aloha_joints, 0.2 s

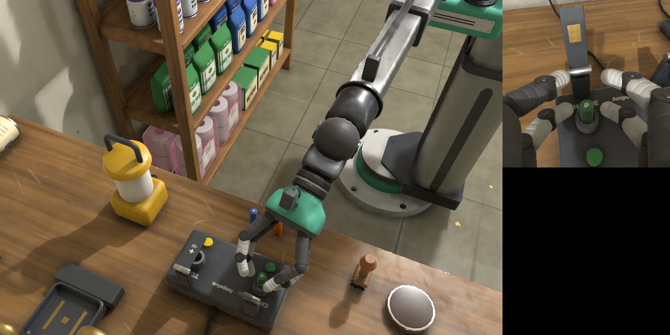R joints -84 198 238 -9 -29 100, 181 1123 97, 16 86 -48, 98 -18 1, 28, tips 18 -22 147, 18 22 147, -18 22 146, -18 -22 147. Torso joints 766. Camera 77 1402 747, 25 -57 -78, -92 -40 0
[-1.472, 0.198, 0.238, -0.157, -0.511, 1.745, 0.22, 0.018, -0.022, 0.147, 0.018, 0.022, 0.147, -0.018, 0.022, 0.146, -0.018, -0.022, 0.147, 0.766]

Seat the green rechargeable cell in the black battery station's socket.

[-1.472, 0.193, 0.233, -0.156, -0.505, 1.748, 0.27, 0.018, -0.025, 0.146, 0.018, 0.025, 0.147, -0.018, 0.024, 0.146, -0.018, -0.024, 0.146, 0.768]
